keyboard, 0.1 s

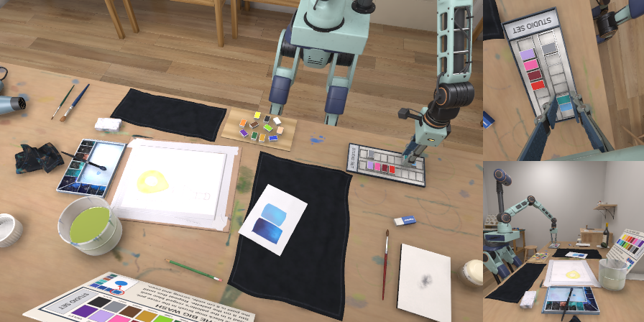R 528 895 596, 0 100 0, 25 0 97, 29. Base. Camera 936, -1 84 55, 100 2 0

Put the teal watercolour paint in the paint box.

> f2 x10
